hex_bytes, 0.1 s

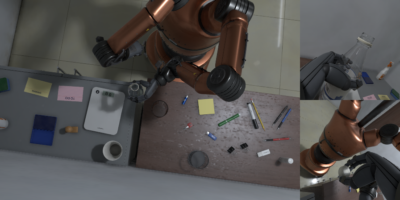R -62 1105 358, 1 100 -1, 85 0 53, 23, tips 13 19 104, 21 56 106, 5 54 105, -8 36 47. L -74 1154 211, -98 20 7, 7 1 100, 46, tips 12 -11 104, 17 -73 107, 4 -65 105, -11 -69 102. Camera 2216, 0 99 15, 100 0 0

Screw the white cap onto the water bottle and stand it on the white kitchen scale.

8707CD7627F2805722E4380080080080080080080080080080080080081E8E38857A38028139D4800800800800800800800800800800800800
